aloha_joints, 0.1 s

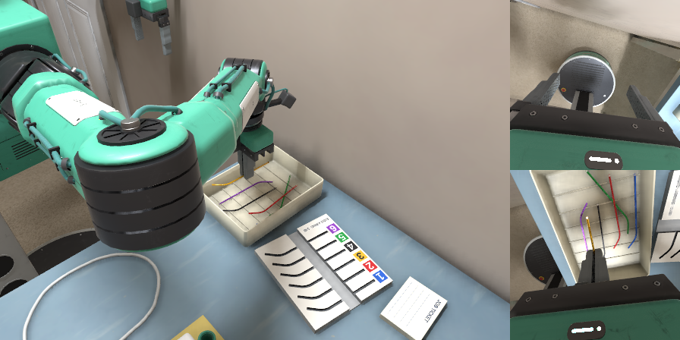R joints 33 110 -39 137 97 -75 41, 328 -449 884, 1 -1 -100, -12 -99 1, 2. L joints 100 17 -81 113 -76 97 -82, 424 -18 990, 0 0 -100, 0 -100 0, 110. Torso joints 517. Camera -100 -888 1441, 53 52 -67, 70 -72 0
[1.747, 0.301, -1.409, 1.978, -1.330, 1.698, -1.436, 1.00, 0.573, 1.914, -0.685, 2.391, 1.694, -1.303, 0.721, 0.02, 0.517]

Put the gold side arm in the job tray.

[1.747, 0.300, -1.409, 1.977, -1.330, 1.698, -1.437, 1.00, 0.562, 1.902, -0.694, 2.390, 1.674, -1.294, 0.729, 0.00, 0.517]
